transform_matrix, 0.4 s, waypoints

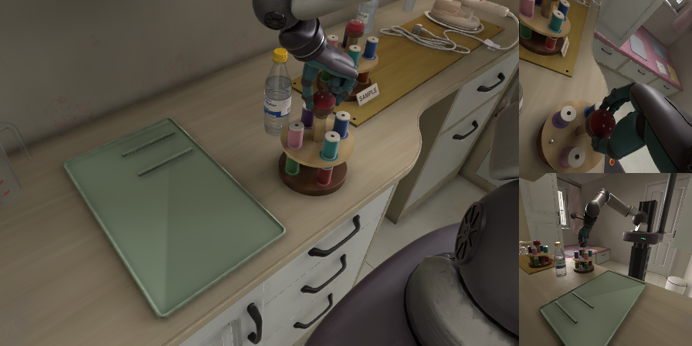R 475 -223 195, 0 0 -100, -26 -97 0, 40, tips 15 19 124, 24 74 125, 7 74 125, -10 43 56, -22 42 51. Base. Camera 80 247 613, 54 -43 -72, -61 -79 2
matrix: 0.966 -0.259 0.003 0.475 -0.259 -0.966 -0.001 -0.223 0.003 0.000 -1.000 0.195; gripper: 0.040; thumb: 0.015 0.019 0.124; index: 0.024 0.074 0.125; middle: 0.007 0.074 0.125; ring: -0.010 0.043 0.056; little: -0.022 0.042 0.051
base: 0.000 0.000 0.000

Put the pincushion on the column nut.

matrix: 0.961 -0.276 0.002 0.474 -0.276 -0.961 -0.001 -0.221 0.002 0.000 -1.000 0.188; gripper: 0.025; thumb: 0.016 0.036 0.121; index: 0.023 0.065 0.123; middle: 0.006 0.066 0.122; ring: -0.011 0.042 0.057; little: -0.021 0.042 0.051
